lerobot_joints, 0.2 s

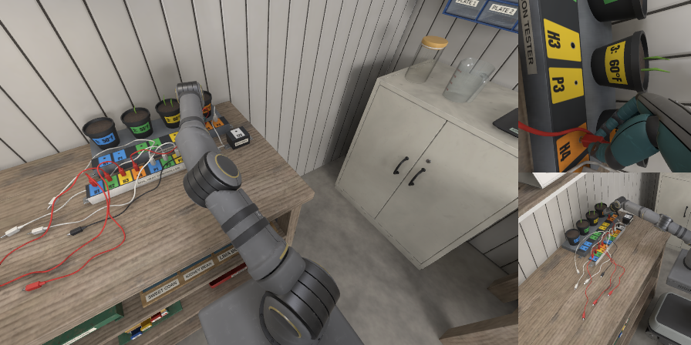R joints -19 61 -53 46 43 43 -48, 719 -60 67, 13 -52 -84, 93 35 -7, 1, tips 13 29 104, 13 48 105, 5 38 53. Torso joints 481. Base. Head -30 49. Camera 7 119 570, 57 -34 -75, -51 -86 0
{"j1.pos": -19.1, "j2.pos": 61.0, "j3.pos": -52.5, "j4.pos": 46.3, "j5.pos": 43.1, "j6.pos": 42.8, "j7.pos": -48.0, "grip.pos": 2, "thumb_x.pos": 13.0, "thumb_y.pos": 29.0, "thumb_z.pos": 103.6, "index_x.pos": 13.3, "index_y.pos": 47.6, "index_z.pos": 105.2, "middle_x.pos": 5.3, "middle_y.pos": 38.3, "middle_z.pos": 52.6, "t1.pos": 480.6, "forward.pos": 0.0, "left.pos": 0.0, "turn_left.pos": 0.0, "pan.pos": -30.5, "tilt.pos": 48.7}

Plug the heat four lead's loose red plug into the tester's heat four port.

{"j1.pos": -19.3, "j2.pos": 61.3, "j3.pos": -52.1, "j4.pos": 47.5, "j5.pos": 43.3, "j6.pos": 41.9, "j7.pos": -48.5, "grip.pos": 0, "thumb_x.pos": 14.4, "thumb_y.pos": 46.0, "thumb_z.pos": 97.6, "index_x.pos": 17.4, "index_y.pos": 29.5, "index_z.pos": 97.2, "middle_x.pos": 5.3, "middle_y.pos": 37.8, "middle_z.pos": 52.9, "t1.pos": 480.3, "forward.pos": 0.0, "left.pos": -0.1, "turn_left.pos": 0.0, "pan.pos": -30.4, "tilt.pos": 48.7}
